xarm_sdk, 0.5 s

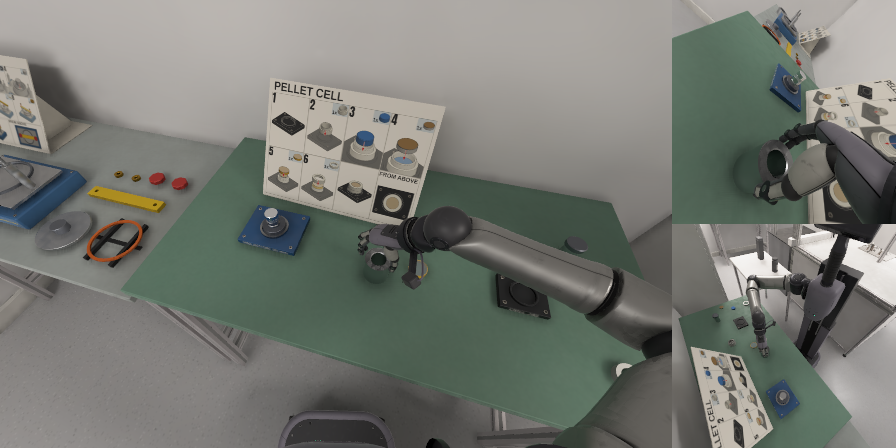R 443 -83 62, 0 0 -100, 62 78 0, 60, tips 13 4 105, 20 77 106, 5 77 106, -8 34 55. Base. Camera 126 0 584, 62 1 -79, 2 -100 0
arm.set_servo_cartesian([442.7, -83.0, 61.9, -179.9, 0.1, 141.5])
arm.set_gripper_position(638)
arm.move_thumb(12.7, 4.1, 105.0)
arm.move_index(19.9, 76.9, 105.7)
arm.move_middle(5.2, 77.4, 105.6)
arm.move_ring(-8.5, 33.6, 54.7)
base.move(0.0, 0.0, 0.0)

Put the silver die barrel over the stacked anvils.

arm.set_servo_cartesian([442.3, -83.1, 56.9, -179.9, 0.1, 141.5])
arm.set_gripper_position(585)
arm.move_thumb(12.8, 2.6, 104.9)
arm.move_index(19.8, 69.9, 105.5)
arm.move_middle(5.1, 69.6, 105.9)
arm.move_ring(-8.5, 33.5, 55.3)
